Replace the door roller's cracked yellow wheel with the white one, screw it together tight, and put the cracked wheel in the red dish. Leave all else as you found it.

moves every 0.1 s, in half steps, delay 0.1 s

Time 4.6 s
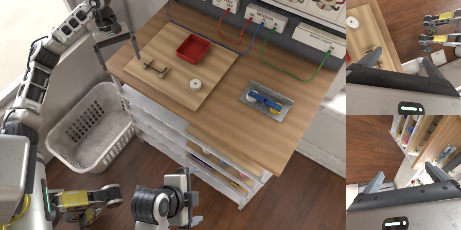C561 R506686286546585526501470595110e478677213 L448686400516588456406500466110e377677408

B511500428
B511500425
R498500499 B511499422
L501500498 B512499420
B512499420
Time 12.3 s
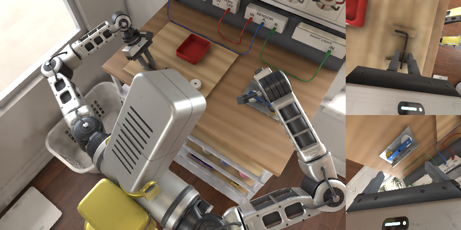C561 R566686368524585547449470581110e582677288 L464721424537589473441500419022e386687398

L500500500500500500478
hold
hold
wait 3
R485492498508498507486 L500482500
R467486498514498512465 L503460499500502500500
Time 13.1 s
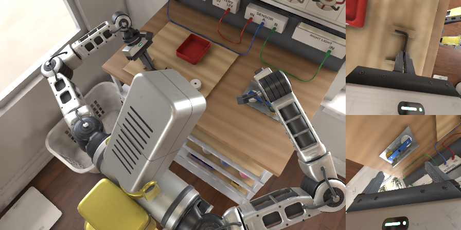C561 R566686368524585547449470581110e582677288 L464721424537589473441500419004e386687398

R455480495518498517500 L515444490497506496500
R450478495521498521480 L531440481494510494500
R448480494523496524500 L555452467490516490500e543488522
R446484495523496524479 L577468454485522485500e552494527
R446488495521496523500 L586476449482526483500e557502525
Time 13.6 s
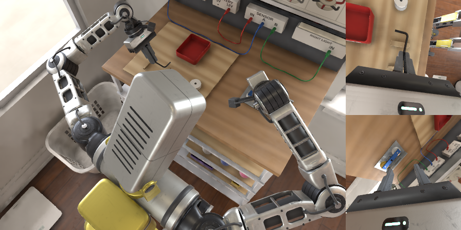C561 R553680367509578562454448572055e583679285 L471708420539585466435499424004e392685402

R447492496520494522486 L585476451482526483500e562504524
R455494495519496520500 L585478451483524481500e563506522
R463496496515496515500 L584478448484524480500e565508518
R479496497509498509500 L584480448484522480500e566510514
L585482451484522480500
